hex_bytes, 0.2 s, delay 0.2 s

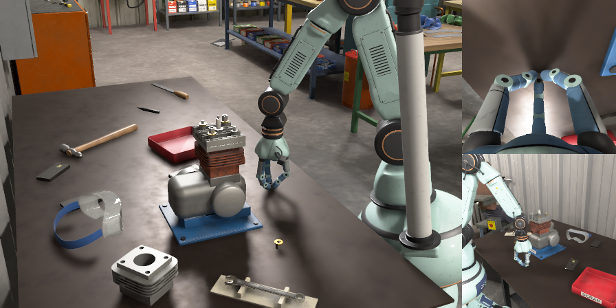R 112 696 1333, 0 100 0, -95 0 30, 7, tips 0 -11 146, 10 6 145, -10 5 145. Base. Camera 711, 0 41 91, 100 0 0

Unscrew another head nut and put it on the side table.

800800800800800800F1B80073E85A8CE87C87F72487B881800800800
